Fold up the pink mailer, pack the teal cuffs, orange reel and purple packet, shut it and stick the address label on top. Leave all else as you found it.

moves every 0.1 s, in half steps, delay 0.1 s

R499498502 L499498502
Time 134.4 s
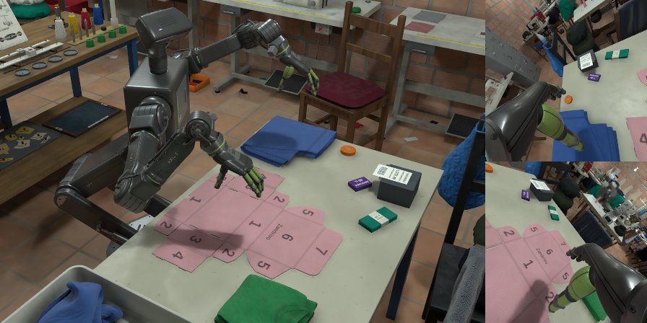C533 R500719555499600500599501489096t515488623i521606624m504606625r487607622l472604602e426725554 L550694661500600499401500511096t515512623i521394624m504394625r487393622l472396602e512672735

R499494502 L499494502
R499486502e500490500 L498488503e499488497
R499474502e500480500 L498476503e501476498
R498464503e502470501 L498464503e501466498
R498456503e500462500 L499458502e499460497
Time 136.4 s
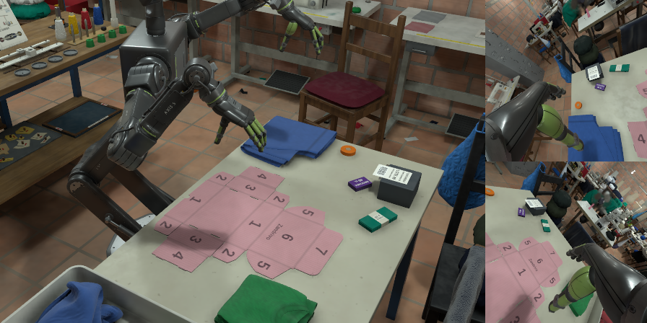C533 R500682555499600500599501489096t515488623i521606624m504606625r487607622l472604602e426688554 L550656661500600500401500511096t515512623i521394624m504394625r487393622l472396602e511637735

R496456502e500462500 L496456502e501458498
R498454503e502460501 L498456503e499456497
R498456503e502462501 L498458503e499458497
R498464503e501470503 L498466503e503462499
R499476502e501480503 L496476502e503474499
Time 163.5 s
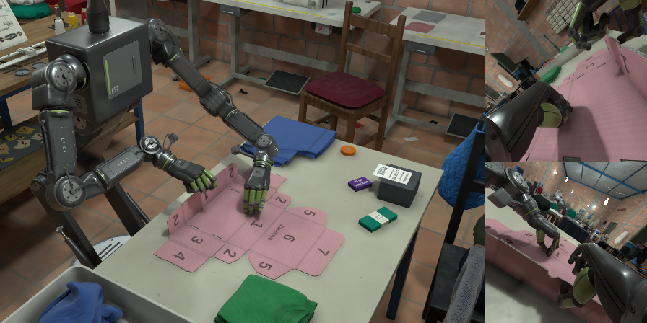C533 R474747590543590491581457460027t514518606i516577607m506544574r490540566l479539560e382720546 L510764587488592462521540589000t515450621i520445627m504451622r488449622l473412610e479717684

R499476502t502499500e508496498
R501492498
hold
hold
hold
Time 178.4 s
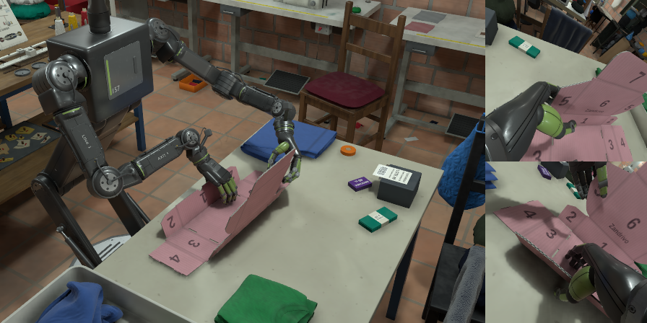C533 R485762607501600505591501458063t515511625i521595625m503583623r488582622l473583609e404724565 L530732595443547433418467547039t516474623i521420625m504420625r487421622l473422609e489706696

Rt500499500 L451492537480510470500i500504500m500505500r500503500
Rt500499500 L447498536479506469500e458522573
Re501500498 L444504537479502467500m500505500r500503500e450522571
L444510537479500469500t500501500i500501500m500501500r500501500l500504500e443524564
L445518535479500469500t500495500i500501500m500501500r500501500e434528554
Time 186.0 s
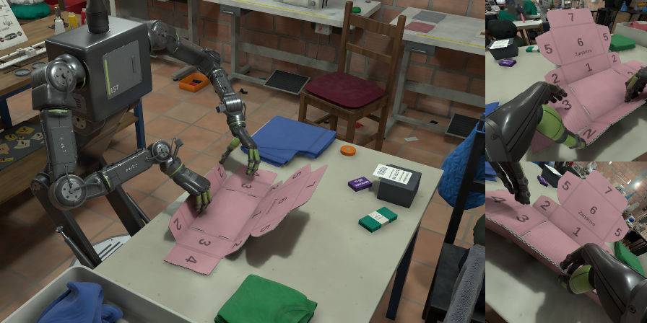C533 R471760591512599503595490470000t518537624i527550625m504550623r488548621l472550609e384720547 L500752632469583455416498554092t518510623i521403626m504404626r487402621l472402606e471701738

L480468507t494484501
Ri498486494 L471472511t500495500
L470480513t506508500
L482488508t507512500
hold
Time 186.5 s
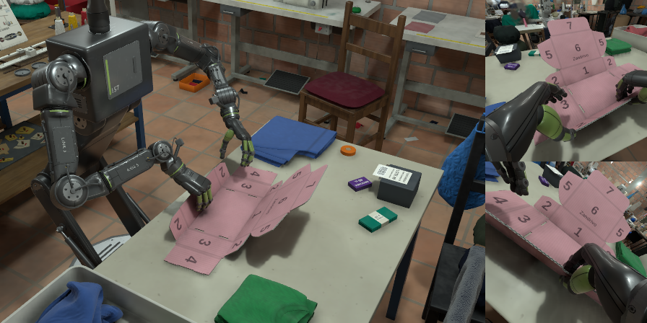C533 R471761592511599504595491470000t515538623i519551625m504551623r488549621l472550609e384720547 L495746634471584454415500553073t508491625i521403626m504404626r487402621l472402606e469698743

hold
hold
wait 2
L502500497
L504502498
L504502498
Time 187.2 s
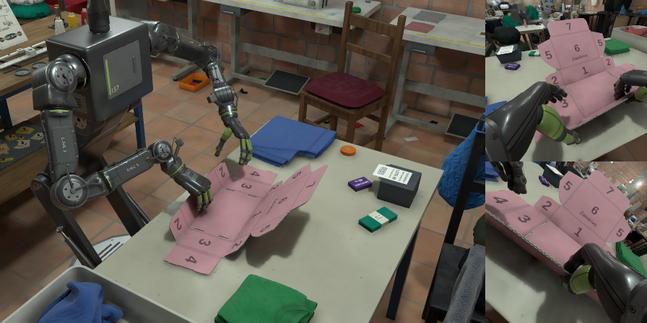C533 R471761592511599504595491471000t515538623i519551625m504551623r488549621l472550609e384720547 L494745635471584454415501553084t514502625i521403626m504404626r487402621l472402606e468697743

hold
hold
R495506497501502503500 L500510500
R496492500501504503500 L500522500
R496488507501512503500 L501532503
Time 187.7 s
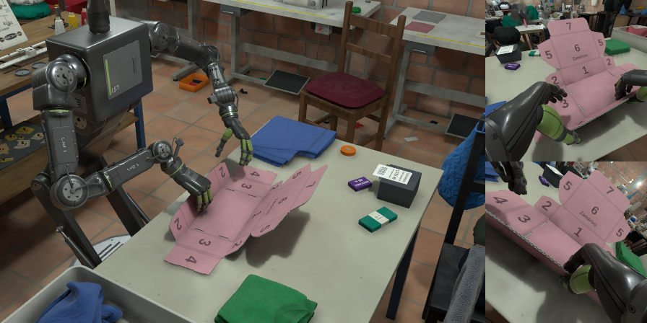C533 R471761592511599504595491470000t515538623i519552625m504551624r488549621l472550609e384720547 L494745634471584454415501553084t514502625i521403626m504404626r487402621l472402606e468698743

R496490514500520500500 L501534503
R496500514500520500500 L507530500
R497510510500516500500 L514522492
R498520503 L519512488
R497524501 L516506488
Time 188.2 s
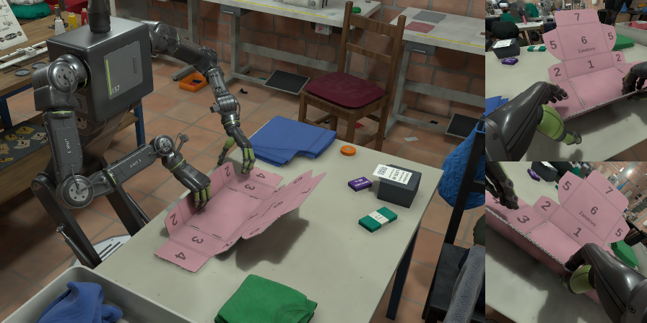C533 R471760595510599503590492457000t515539623i519552625m504552624r487550622l472550609e386724552 L497754634471584454415500553084t514502625i521403626m504404626r487402621l472402606e467701741

R496524500501502503500 L508502493
hold
hold
R497528498
R497532498 L503500495
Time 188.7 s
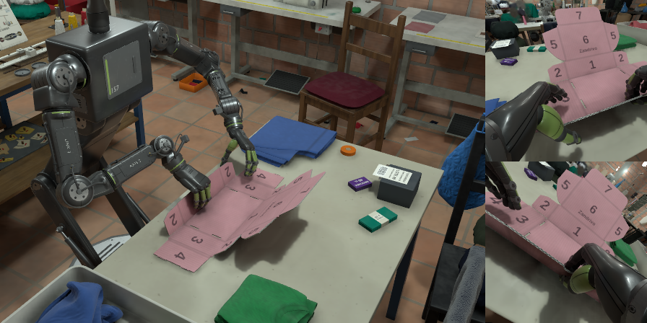C533 R471760595511599503589491456000t514539623i519552625m504551624r487550621l472550609e386724553 L499755633471584454415500553084t514502625i521403626m504404626r487402621l472402606e468702739

L516500484
L534500473
L545500461500498500500e526514462
L543500453t501501500
L531500446502498501500t501500500
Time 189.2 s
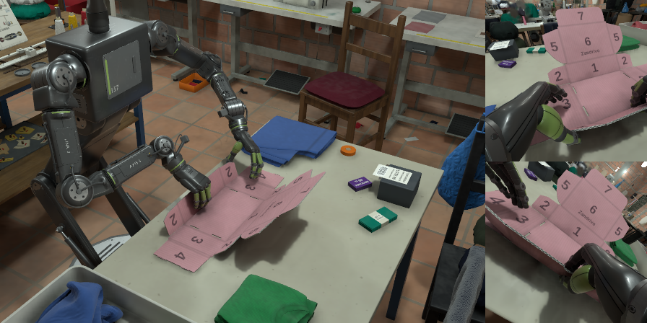C533 R471761595512599503589490456000t514539623i519551625m504551623r487549621l472550609e386724553 L504755628472584453415501553085t514503625i521403626m504404626r487402621l472402606e472704734

L516500440
L503500439
L498500451t501498500
L516502488500504500500t502497500
L540502530498508499500
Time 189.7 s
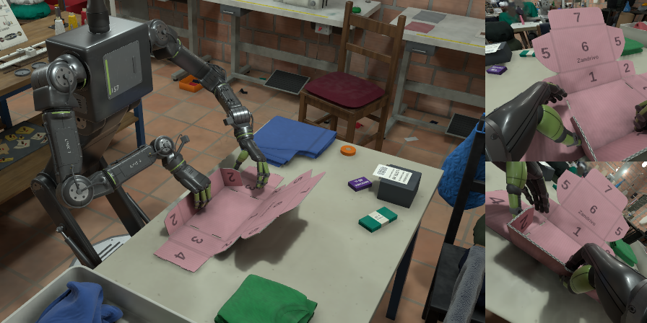C533 R471761595512599503589491456000t514539623i519551625m504551623r487549621l472550609e386725553 L508755614471584454415499552086t514505624i521403626m504404626r487402621l472402606e475711721

R496530500 L564502562500512500500
L577504570500514500500
L593504556501516498500t500501500
L603506529501516498500t499501500
L601506489500518500500
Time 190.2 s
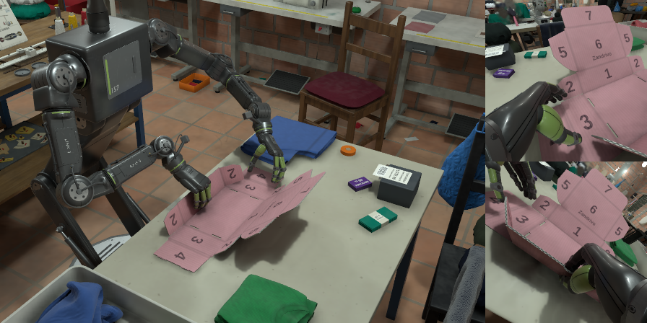C533 R471761595512599503589491456000t514539623i519551625m504551623r487549621l472550609e386725553 L525756628467584457421500562084t516502624i521403626m504404626r487402621l472402606e482701725

L589508454500520500500
L539506432500520500500
L484506431501518498500
L448502470
L431496511501502498500
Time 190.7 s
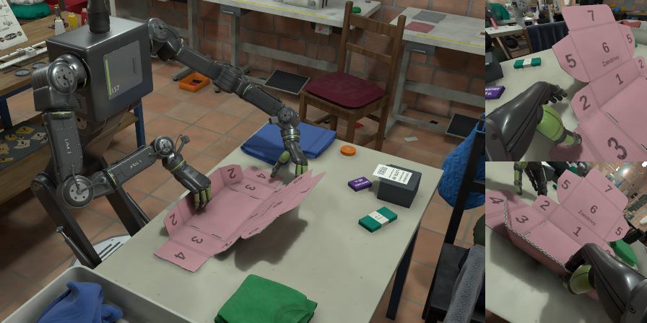C533 R471761595512599503589491456000t514538623i519551624m504550623r488549621l472550609e386725554 L539757617459584464433500575085t515503624i521403626m504403626r487402621l472402606e490704703

L426494536500500500500
L423496537e477488577
L423496522499498502500
L426496504499494502500t500505500i500497501m500494500r500495500l500496498
L432496482502486501500i500499501
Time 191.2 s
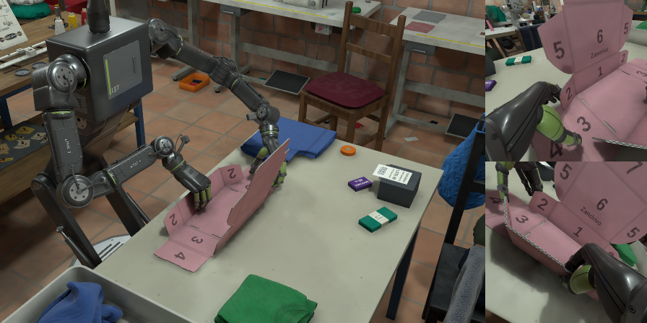C533 R471761595512599503589491456000t514538623i519551624m504550623r488549621l472550609e386725553 L520756623460584464433501575085t515503624i521401625m504403626r487402621l472402606e484702721

L440494463502478501500t500504500i500500501
L452492451502474501500i501500500
L460494449503474499500t501502499i501498499m500498499r500497500l500498499
L471498451506478497500m500498500
L477502452510484494500i501495499
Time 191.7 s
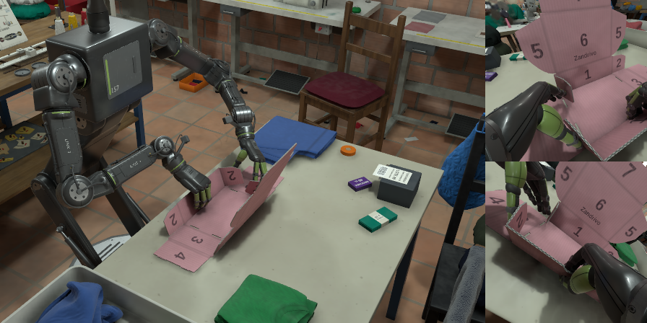C533 R471761595512599503589491456000t514538623i519551624m504550623r488549621l472550609e386725553 L505754614468585458420500560095t513509624i520400626m504397625r487397621l472398604e479707722

L480506454511488493500t504501500i501494498
L484508463510490494500t504498502i501498500r500503500l500502501
L499504495500496500500i501502501m500503500
L516500528492504507500t502496501i500506501m500504500r500504500l500503501
L536496562488512509500t500498500l500501500
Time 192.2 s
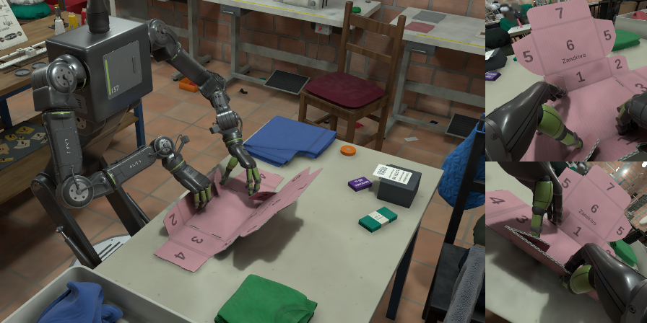C533 R471761595512599503589491456000t515538623i519551624m504550623r488549621l472550609e386725554 L500755606476589460415500552096t515508624i521396625m504396626r487397621l472399604e476715713

L550492582489518507500t500493501i499502501m500501500l500501501
L554488586493524500500t500486502i500505502m500503500
L547484578495528493500t500501500i500501500m500501500
L532478557496528484500i500499499
L511474536497526477500i500495498
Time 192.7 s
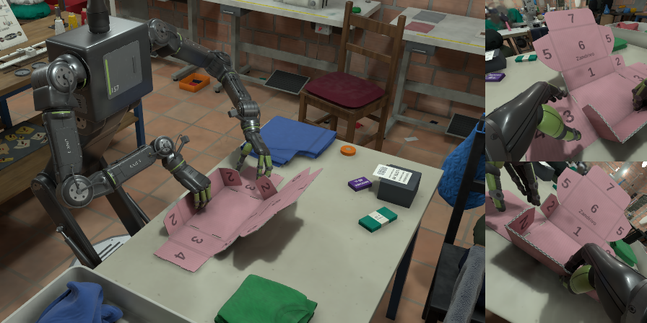C533 R471761595512599503589491456000t514538623i519551624m504550623r488549621l472550609e386725554 L511752626467585459426504567080t516497626i521403627m504401626r487400621l472400605e481698730

L499474525496526475500
L498474524496526475500
L498476524496526475500
L498476524494528474500
L499478522494528474500
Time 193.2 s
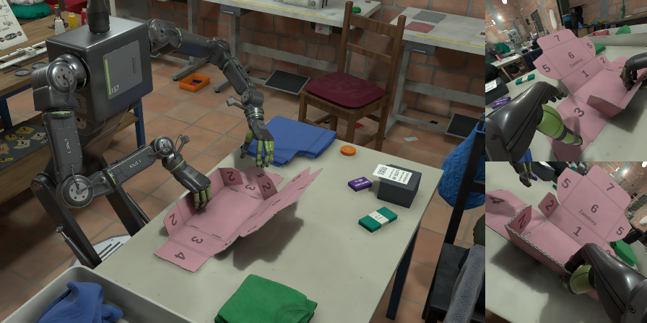C533 R471761595512599503589491456000t514538623i519551624m504550623r488549621l472550609e386725554 L513745635477590462447521582088t515505625i521403627m504401626r487400621l472401605e480690738

L501482522493528475500
L504488521492528477500
R496526500 L507496520490530481500
R497510498501500503500 L510504519488532484500
R498490496499500502500 L511510518487532486500
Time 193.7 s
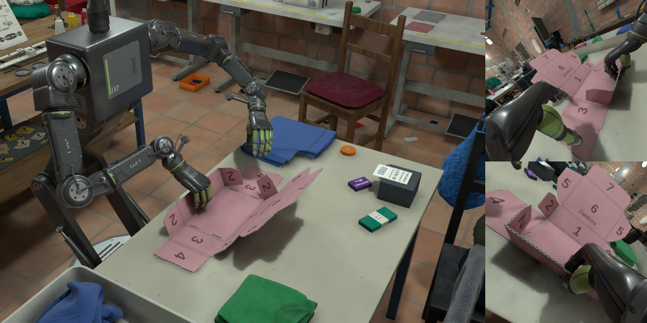C533 R471761595512599503589491456000t514538623i519551625m504550623r488549621l472550609e386725554 L513741641487591461473535590088t515505625i521403627m504401626r487400621l472401605e476689742

R500468496498500499500e509492492 L513514517486532485500
R502448497499500495500e515490490 L512516516485532487500
R499450497499500495500e514492492 L510516515486532488500
R498460496 L508514514488530489500
R498476499498500499500 L507510511492526491500
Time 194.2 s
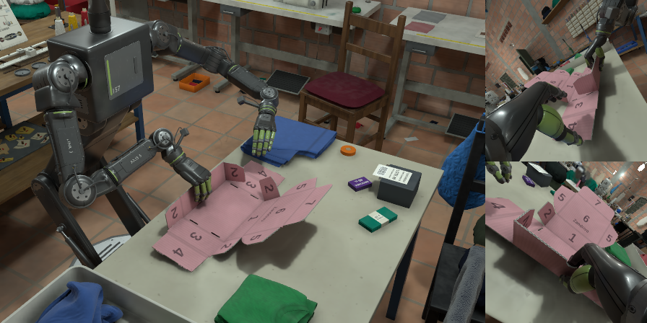C533 R472754594514599502589489456000t515539623i519552625m504551624r487550621l472550609e388723552 L517745646485587453505548588088t515505625i521403627m504401626r487400621l472401605e475699736

R498490499t503525489i501484493m501494497r501496498 L505508507492518493500
L501504505498510496500
hold
hold
L497498498500500500500
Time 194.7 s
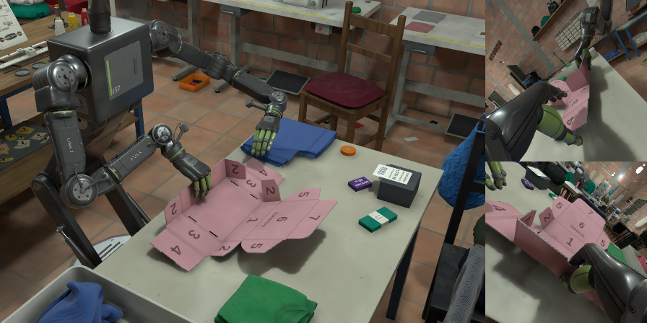C533 R472750594514599501589487456000t514539623i517552625m504551624r488550621l472550609e389723551 L518747648482585450523553582088t515505625i521403627m504401626r487400621l472401605e477702731

L497502498
L498518492497506498500
L497532485493514496500
L487532470492516498500
L477522459494514499500
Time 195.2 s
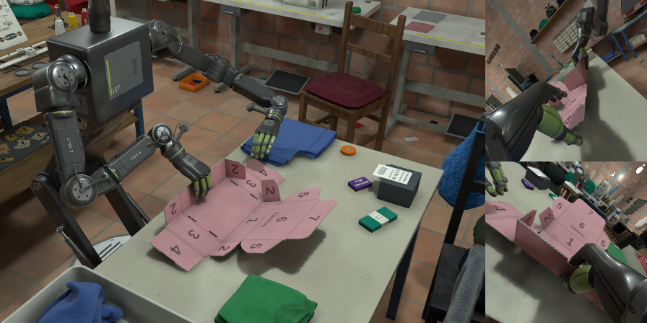C533 R472750594514599501589487456000t514539623i517552625m504551624r488549621l472550609e389723551 L518750647481584449526554580088t515505625i521403627m504401626r487400621l472401605e478705727

L472510456497510498500e506510473
R497502501 L474500462498506499500
R496526502502500501500 L482494476t500499500
R496552507504500505500 L489492487t501496502i500499499m500504500r500506500l500504502
R497562510503500506500 L492476491496502502500i500503499
